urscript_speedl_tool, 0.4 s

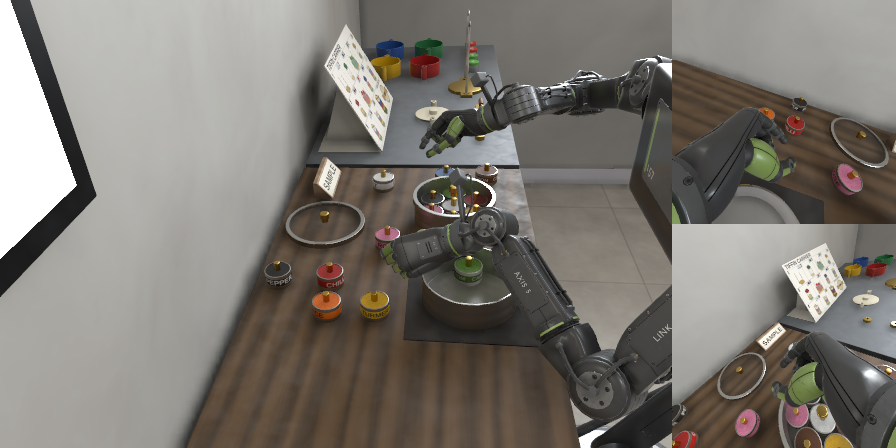R 160 588 1191, -74 65 -17, -23 0 97, 14, tips 15 27 124, 15 67 125, 6 44 75, -10 40 67, -21 39 59. L 67 680 935, -30 65 70, 92 0 39, 12, tips 15 -28 124, 15 -67 125, 7 -43 70, -10 -40 63, -21 -39 58. Base. Camera 778, -4 54 84, 100 7 0

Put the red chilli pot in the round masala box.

speedl(in_tool([0.000, 0.000, 0.000, 0.00, 0.00, 0.00]), a=5) # right
rq_move(218) # right
set_thumb([0.000, 0.000, 0.000]) # right
set_index([0.000, 0.000, 0.000]) # right
set_middle([0.000, 0.000, 0.000]) # right
set_ring([0.000, 0.000, 0.000]) # right
set_little([0.000, 0.000, 0.000]) # right
speedl(in_tool([0.020, -0.181, 0.058, 0.39, 0.00, -0.33]), a=5) # left
rq_move(221) # left
set_thumb([0.000, 0.000, 0.000]) # left
set_index([0.000, 0.000, 0.000]) # left
set_middle([0.000, 0.000, 0.006]) # left
set_ring([0.000, 0.000, 0.007]) # left
set_little([-0.001, 0.000, 0.002]) # left
set_base([0.000, 0.000, 0.000])
